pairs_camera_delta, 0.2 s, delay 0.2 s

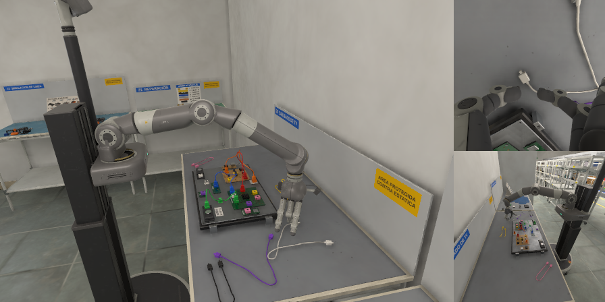R 277 280 1174, 4 95 31, -45 29 -84, 26, tips 0 -26 158, 30 125 157, 0 23 161, -30 124 157. Base. Camera 739, -6 -93 -36

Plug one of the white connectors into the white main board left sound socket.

position x=+3 y=-5 z=-2 rotation rx=-0.6 ry=-9.3 rz=-3.6 grip=-1 thumb thumb_x=+0 thumb_y=+0 thumb_z=+0 index index_x=+0 index_y=+0 index_z=+0 middle middle_x=+0 middle_y=+0 middle_z=+0 ring ring_x=+0 ring_y=-1 ring_z=+1 | base forward=+0 left=+0 turn_left=+0.0
